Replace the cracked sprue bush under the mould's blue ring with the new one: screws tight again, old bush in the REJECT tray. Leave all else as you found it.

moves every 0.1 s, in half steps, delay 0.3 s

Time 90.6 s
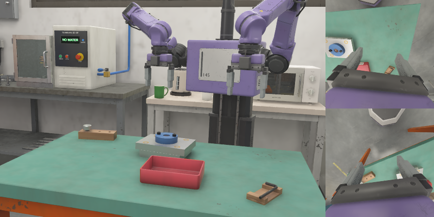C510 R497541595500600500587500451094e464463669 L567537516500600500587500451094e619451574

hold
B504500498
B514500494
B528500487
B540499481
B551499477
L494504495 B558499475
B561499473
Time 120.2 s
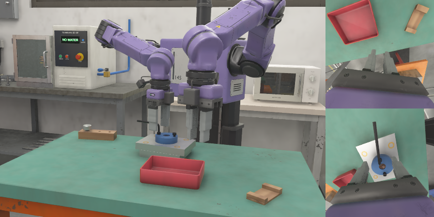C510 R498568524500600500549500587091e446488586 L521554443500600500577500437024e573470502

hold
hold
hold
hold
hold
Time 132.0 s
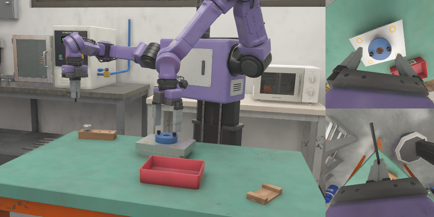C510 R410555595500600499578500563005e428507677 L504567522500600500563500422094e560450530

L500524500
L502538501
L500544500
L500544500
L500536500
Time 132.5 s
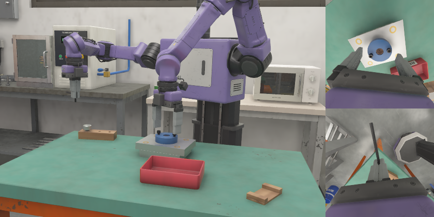C510 R410555595500600500578500563005e427507677 L504570522500600500563500422094e558451530

L500522500e485510493
L500510500e494504495
Le500502497
hold
hold
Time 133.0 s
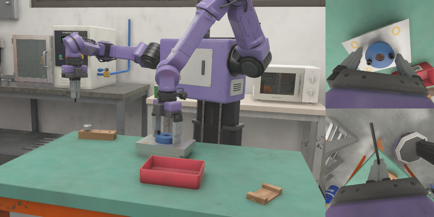C510 R410555595500600500578500563005e427507677 L504577522500600500563500422094e553454528

L502500501499500502460
L502500501500500500460
L501500498500500500460
L500500500500500500490
L500500500500500500490
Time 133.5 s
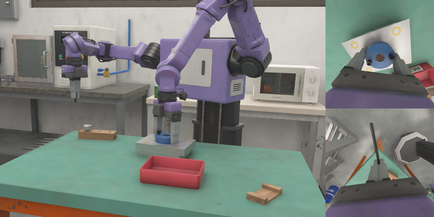C510 R410555595500600500578500563005e427507677 L504577522500600500562500422074e553454529

L500500500500500500490
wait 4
L500498500
L501494498
L501492498
L500488500
R502498501 L500484500
L499484502
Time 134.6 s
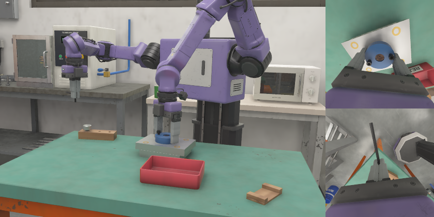C510 R410555595500600500578500563005e427507677 L504577522500600500563500422074e554454529

L500486500
L500486500
hold
hold
hold
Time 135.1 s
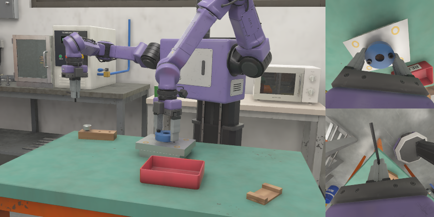C510 R410555595500600500578500563005e427507677 L504575522500600500563500422074e555453529

hold
L502480501
L508466497
L532464475
L563474448
L593490425e579492463
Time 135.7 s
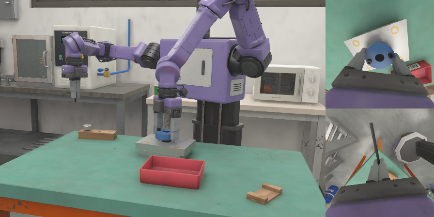C510 R410555595500600500578500563005e427507677 L504572521500600500563500422074e557452529

L609498409e589496460
L619504404e593502461
L616508407e590508466
L595528426e558518463
L568552448e517526462
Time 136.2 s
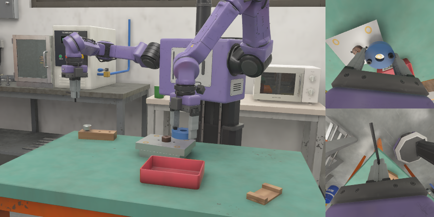C510 R410555595500600500578500563005e427507677 L523570506499600500562500422074e574450523

L537572472e476534461
L516578487e453538465
L504562495e454532474
L500542500e465524483
L502524501e479516490
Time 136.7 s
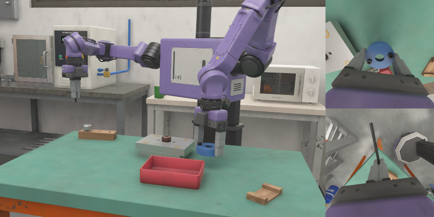C510 R410554595500600500578500563005e427507677 L536582495500600500563500422074e577456514

L502516501e485512493
L502510501e491508495
Le496504499
hold
hold
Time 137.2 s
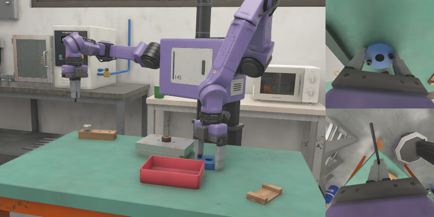C510 R410554595500600500578500563005e427507677 L537589495500600500563500422074e572459512

hold
L500496500
hold
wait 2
L500500500500500500516
hold
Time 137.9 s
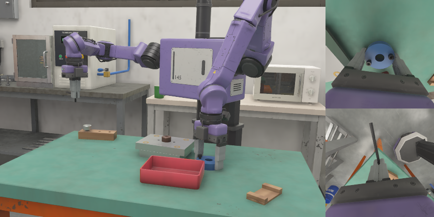C510 R410555595500600500578500563005e427507677 L537589495500600500563500422074e572459512

hold
hold
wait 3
L500486500
L499468502
L497440503
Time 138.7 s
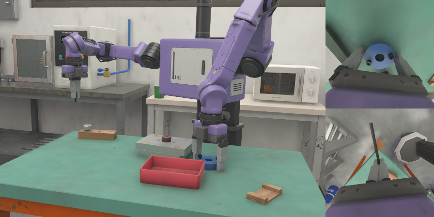C510 R410555595500600500578500563005e427507677 L537589495500600500563500422090e572459512

L494416508
L472412526
L444424550
L415450572e463476540
L395472586500500500460e435488536
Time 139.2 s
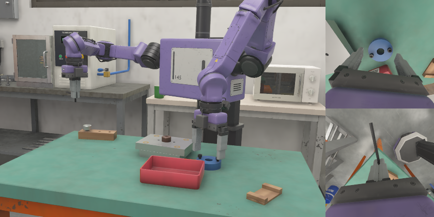C510 R410554595500600500578500563005e427507677 L535576496500600500563500422090e580453518

L385488594500500500460e418496535
L387494595500500500467
L406496583
L428498562
L458498537
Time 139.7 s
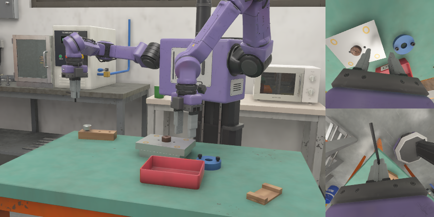C510 R410555595500600500578500563005e427507677 L514569513501600499563499422048e566450527

L480500517
hold
hold
hold
L500508500
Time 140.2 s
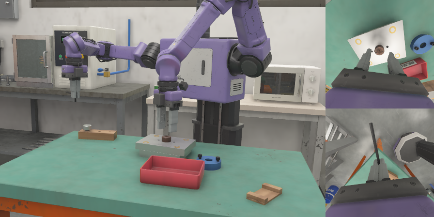C510 R410555595500600500578500563005e427507677 L504569522500600499563499422048e559450531

L500520500
L498532499
L498540499
L498538499
L500532500
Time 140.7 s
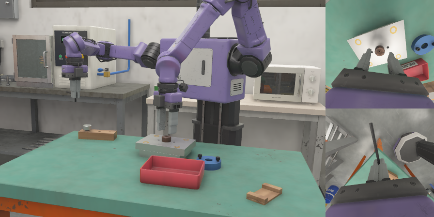C510 R410554595500600500578500563005e427507677 L504571522500600499563499422048e557452530

L500520500
hold
hold
hold
L500500500500500500460
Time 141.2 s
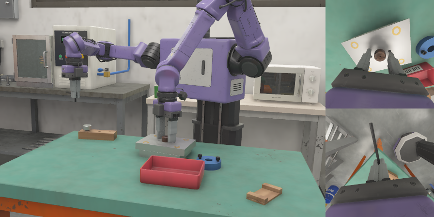C510 R410555595500600500578500563005e427507677 L504577522500600499563499422048e553454529

L500500500500500500460
L500500500500500500460
L500500500500500500490
L500500500500500500490
L500500500500500500490
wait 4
L500486500
L500470500
L500450500
L502438501
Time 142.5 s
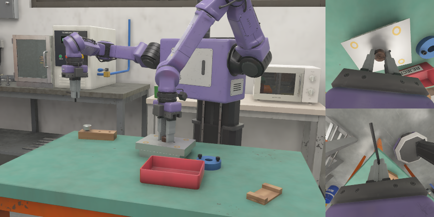C510 R410555595500600500578500563005e427507677 L504577522500600499563499422030e553454529

L502438501
L502436501
L502458501
Le512498492
hold
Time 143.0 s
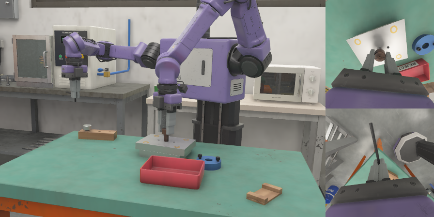C510 R410554595500600500578500563005e427507677 L504568522500600499563500422030e560450531

hold
hold
hold
B500500495
B500500482
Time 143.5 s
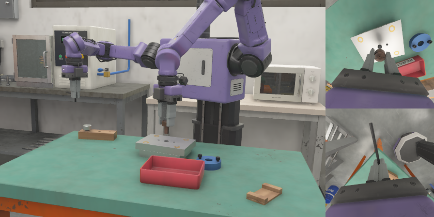C510 R410555595500600500578500563005e427507677 L504564522500600499563499422030e562449531

L499498502 B500500463
R499500504 L497498503500502500500 B500500447
B500500440
B500500442
B500500452
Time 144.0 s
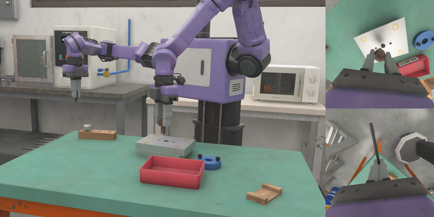C510 R409554605500600500582500557005e434507688 L497564525500600500557500418030e554449530

B500500467
B500500486
R501498496 L503500497
hold
hold
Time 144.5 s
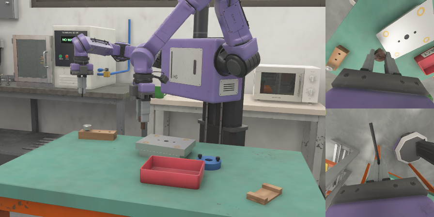C510 R409555630500600499591500542005e447507705 L482564536500600499541499409030e541449530

R500500500
hold
hold
hold
L506492484500498500500
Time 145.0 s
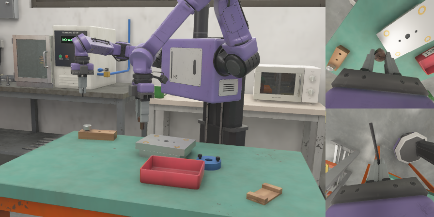C510 R409554629500600500591500542005e446507705 L483564535500600500541500409030e541449530

L514492465500494500500
L527496428500488500500
L539502399500484500500
L546504376500480500500
L551504367500480500500
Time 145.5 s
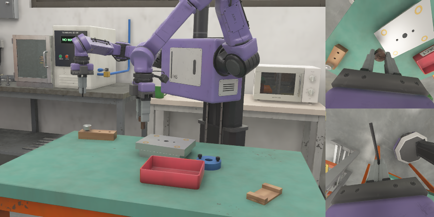C510 R409555629500600500591500542005e446507705 L485563530500600500544500410030e544449528

L552504363500478500500e545518444
L553504361498478499500e542520444
L553504361498478499500e540524447
L553504361497478500500e537526450
L553506361497478500500
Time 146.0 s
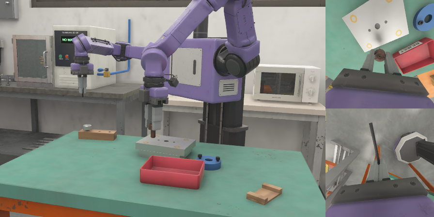C510 R409554629500600500591500542005e446507705 L495564503500600501557501418030e554451516

L551510367497480500500
L543530392498484499500
L529550423498488499500
L515558458
L506554481
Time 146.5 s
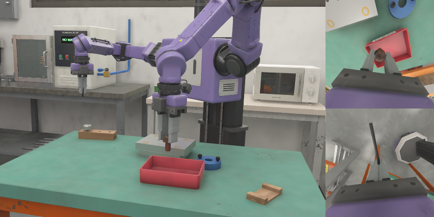C510 R410554629500600500591500542005e446507705 L506567475500600500569500427030e562457506

L501534496
L500516500
hold
hold
hold
